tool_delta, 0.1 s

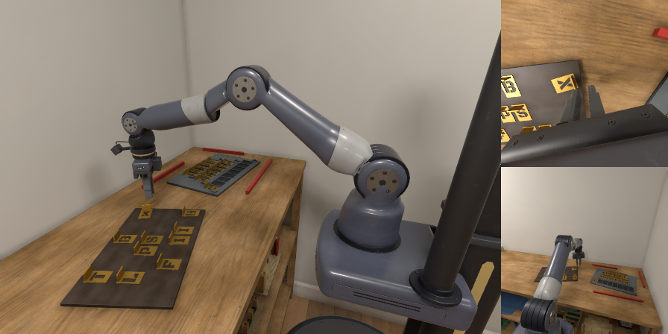R -312 406 757, 0 100 0, -15 0 99, 17. Base. Camera 468, 0 39 92, 100 -1 0

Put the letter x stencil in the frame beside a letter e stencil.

R500499500500500500500 B500525500
